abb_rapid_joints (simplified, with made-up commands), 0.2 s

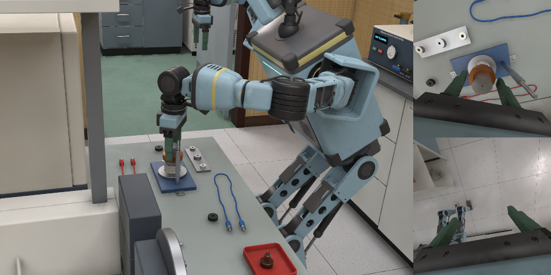R joints 60 115 -6 127 123 -96 31, 305 -421 215, 0 0 -100, 0 -100 0, 110. L joints 133 41 -99 84 -81 89 12, 585 260 86, 1 0 -100, 51 86 0, 66. Torso joints 359. Base. Camera 901 1500 716, -29 -86 -42, -95 30 4
T_ROB_R: MoveAbsJ [60.1,114.6,-5.8,126.8,122.7,-96.3,31.1], v10, fine, tool0;
T_ROB_R: g_MoveTo 110.0;
T_ROB_L: MoveAbsJ [132.6,40.8,-99.4,84.4,-81.1,89.3,12.4], v10, fine, tool0;
T_ROB_L: g_MoveTo 66.1;
Set_torso [359.0];
Set_base [0.0,0.0,0.0];

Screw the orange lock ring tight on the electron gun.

T_ROB_R: MoveAbsJ [60.1,114.7,-5.7,126.8,122.8,-96.4,31.0], v10, fine, tool0;
T_ROB_L: MoveAbsJ [133.4,40.8,-100.6,84.6,-80.4,88.6,39.1], v30, fine, tool0;
Set_torso [357.9];
Set_base [-0.1,0.1,0.0];
